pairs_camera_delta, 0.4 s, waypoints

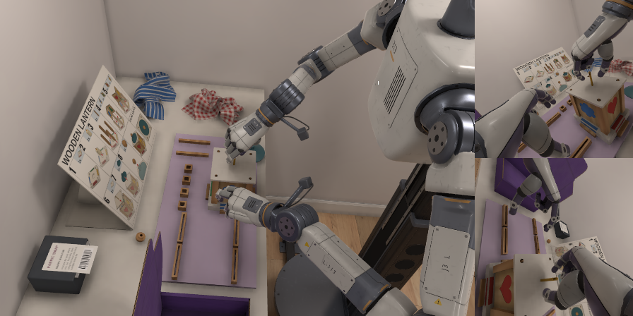R -4 -6 1129, -35 49 80, -70 43 -57, 21, tips 15 22 124, 15 71 125, 6 43 74, -10 40 66, -21 39 59. L 3 126 1040, -23 30 93, 83 55 3, 82, tips 15 2 124, 24 -95 125, 7 -95 125, -10 -40 66, -21 -39 60. Base. Camera 997, 8 -69 -72

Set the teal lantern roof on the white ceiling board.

R: position x=+4 y=-29 z=-25 grip=-1 thumb thumb_x=+0 thumb_y=+0 thumb_z=+0 index index_x=+0 index_y=+0 index_z=+0 middle middle_x=+0 middle_y=+0 middle_z=+0 ring ring_x=+0 ring_y=+0 ring_z=+0 little little_x=+0 little_y=+0 little_z=+0 | L: thumb thumb_x=+0 thumb_y=+0 thumb_z=+0 index index_x=+0 index_y=+0 index_z=+0 middle middle_x=+0 middle_y=+0 middle_z=+0 ring ring_x=+0 ring_y=+0 ring_z=+0 little little_x=+0 little_y=+0 little_z=+0 | base forward=+0 left=+0 turn_left=+0.0
